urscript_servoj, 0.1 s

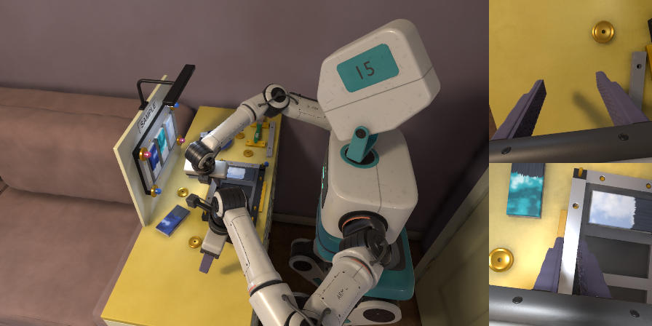R joints 114 -9 -115 58 -69 102 -33, 505 -43 48, 2 -45 -90, -100 -3 -1, 21. L joints 127 60 -107 120 -79 85 -127, 432 254 82, 26 -2 -97, -8 -100 0, 75. Torso joints 220. Base. Camera 241 694 884, 15 -71 -69, -98 -20 0
servoj([1.9834, -0.1577, -2.0054, 1.0141, -1.2122, 1.7876, -0.5840]) # right
rq_move(214) # right
servoj([2.2147, 1.0532, -1.8741, 2.0901, -1.3819, 1.4905, -2.2122]) # left
rq_move(105) # left
set_torso([0.220])
set_base([0.000, 0.000, 0.0000])

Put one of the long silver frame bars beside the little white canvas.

servoj([1.9731, -0.1642, -2.0141, 1.0120, -1.2190, 1.7877, -0.5817]) # right
rq_move(255) # right
set_base([0.000, 0.000, -0.0003])
